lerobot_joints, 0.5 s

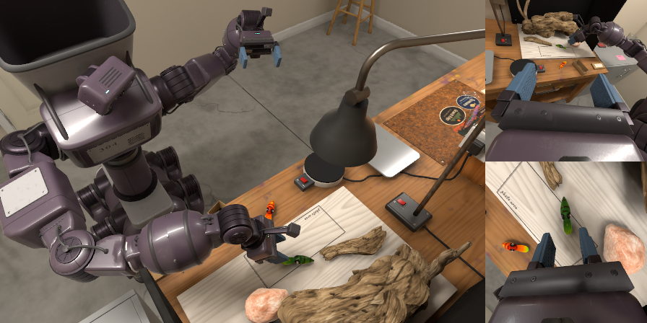R joints 113 24 -65 70 -104 62 12, 779 190 106, 31 50 -81, 85 -53 0, 42. L joints -20 49 101 138 -54 63 -3, 341 460 312, 89 -40 -21, -39 -92 11, 94. Torso joints 126. Camera 1031 -67 882, -54 34 -77, 57 82 -3
{"right_j1.pos": 112.8, "right_j2.pos": 24.2, "right_j3.pos": -64.6, "right_j4.pos": 69.9, "right_j5.pos": -103.8, "right_j6.pos": 62.2, "right_j7.pos": 12.5, "right_grip.pos": 45, "left_j1.pos": -20.3, "left_j2.pos": 48.7, "left_j3.pos": 100.9, "left_j4.pos": 138.0, "left_j5.pos": -53.7, "left_j6.pos": 62.7, "left_j7.pos": -3.3, "left_grip.pos": 100, "t1.pos": 125.6}

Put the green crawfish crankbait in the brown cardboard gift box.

{"right_j1.pos": 112.2, "right_j2.pos": 22.8, "right_j3.pos": -65.2, "right_j4.pos": 68.0, "right_j5.pos": -104.8, "right_j6.pos": 60.8, "right_j7.pos": 12.1, "right_grip.pos": 35, "left_j1.pos": -20.2, "left_j2.pos": 48.7, "left_j3.pos": 100.9, "left_j4.pos": 138.0, "left_j5.pos": -53.7, "left_j6.pos": 62.7, "left_j7.pos": -3.3, "left_grip.pos": 100, "t1.pos": 125.6}
